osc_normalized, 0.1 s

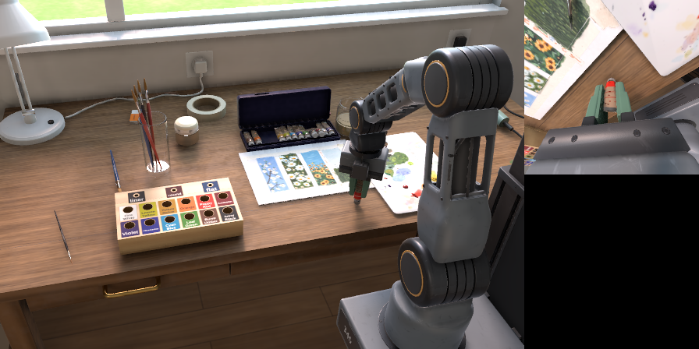R 46 -338 49, -1 1 -100, -82 57 1, 16. Base. Camera 525 496 794, -23 -76 -61, -96 27 3

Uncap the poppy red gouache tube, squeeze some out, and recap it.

[0.000, 0.000, 0.000, -0.003, -0.001, 0.316, 0.87, 0.000, 0.000, 0.000]
